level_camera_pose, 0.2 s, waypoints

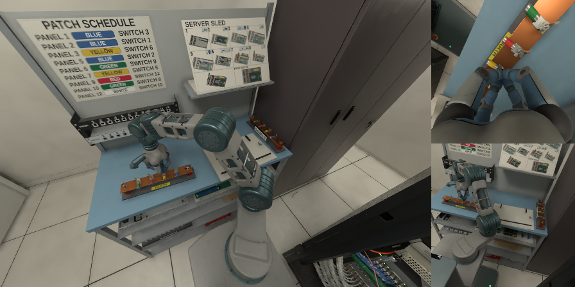R -260 578 410, 0 100 0, -24 0 97, 0, tips 0 -9 158, 11 0 158, 0 8 158, -10 0 158. Base. Camera 671, 0 70 71, 100 0 0
R435645353500600500476500597000t500500500i500500500m500500500r500500500 B500500500

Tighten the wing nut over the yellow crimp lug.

R437640354500600500477500597010t500493499i505500499m500508499r494500499
